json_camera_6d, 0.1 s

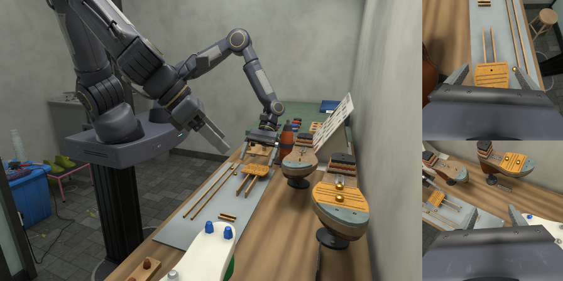R 20 0 549, 68 67 29, 7 33 -94, 70. L 170 75 970, -37 89 -27, -82 -18 55, 107. Base. Camera 1249, -2 -94 -33
{"right": {"position": [0.020, 0.000, 0.549], "rotation": [0.725, -0.665, -0.177, 0.072, 0.329, -0.942], "gripper": 0.070}, "left": {"position": [0.170, 0.075, 0.970], "rotation": [-0.437, -0.422, -0.794, -0.819, -0.178, 0.545], "gripper": 0.107}, "base": [0.000, 0.000, 0.000]}

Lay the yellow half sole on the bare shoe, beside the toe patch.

{"right": {"position": [-0.008, 0.012, 0.520], "rotation": [0.730, -0.640, -0.238, -0.017, 0.331, -0.943], "gripper": 0.070}, "left": {"position": [0.171, 0.075, 0.970], "rotation": [-0.437, -0.421, -0.795, -0.820, -0.177, 0.545], "gripper": 0.107}, "base": [0.000, 0.000, 0.000]}
